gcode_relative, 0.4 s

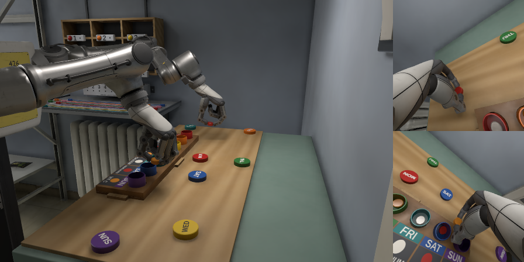R 631 -27 931, -18 -2 -98, 98 2 -18, 7, tips 17 35 122, 18 69 124, 7 47 74, -11 45 65. L 660 364 931, -11 -1 -99, -95 -28 11, 7, tips 17 -35 122, 18 -69 124, 7 -48 74, -11 -45 66. Base. Camera 948 -630 1208, -31 91 -28, 95 32 0

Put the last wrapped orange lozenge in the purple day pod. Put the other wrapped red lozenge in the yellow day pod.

T1 G91 G1 X-23.3 Y-42.9 Z-2.7 A0.9 B3.3 C7.1 S0.0
T2 G91 G1 X-32.0 Y-84.7 Z0.3 A-1.0 B3.8 C-9.8 S0.0
